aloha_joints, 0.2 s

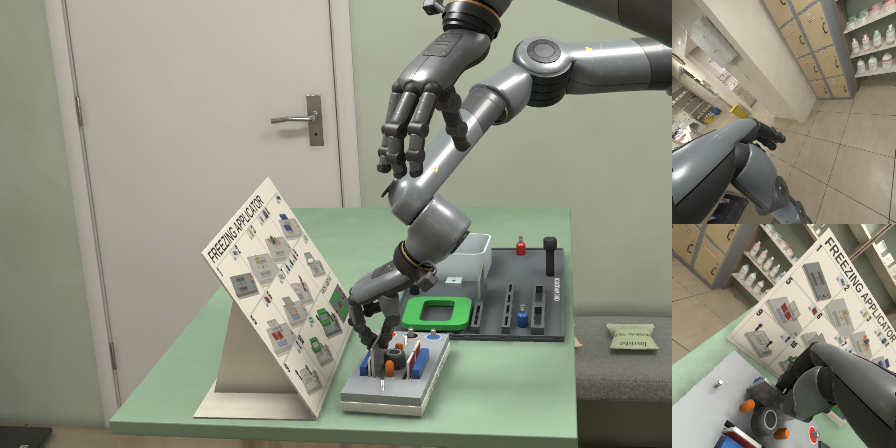R joints 94 21 -109 58 -110 61 -97, 669 -23 82, -1 -17 -99, 96 -28 4, 0, tips 17 38 124, 24 54 125, 6 55 124, -14 43 57. L joints 101 82 -72 83 -106 97 -117, 602 337 463, 0 0 -100, -71 -70 0, 96, tips 17 13 122, 29 -106 123, 6 -107 125, -18 -107 121. Torso joints 760. Camera 682 1517 748, 2 -96 -29, -100 0 -7
[1.762, 1.429, -1.254, 1.450, -1.852, 1.690, -2.044, 1.00, 0.017, 0.013, 0.122, 0.029, -0.106, 0.123, 0.006, -0.107, 0.125, -0.018, -0.107, 0.121, 1.642, 0.365, -1.898, 1.005, -1.919, 1.062, -1.699, 0.00, 0.017, 0.038, 0.124, 0.024, 0.054, 0.125, 0.006, 0.055, 0.124, -0.014, 0.043, 0.057, 0.760]

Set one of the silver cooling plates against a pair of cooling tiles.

[1.762, 1.429, -1.254, 1.450, -1.852, 1.689, -2.044, 1.00, 0.017, 0.013, 0.122, 0.029, -0.106, 0.123, 0.006, -0.107, 0.125, -0.018, -0.107, 0.121, 1.632, 0.355, -1.901, 0.991, -1.923, 1.057, -1.698, 0.00, 0.019, 0.052, 0.119, 0.023, 0.045, 0.122, 0.006, 0.049, 0.121, -0.013, 0.043, 0.057, 0.760]
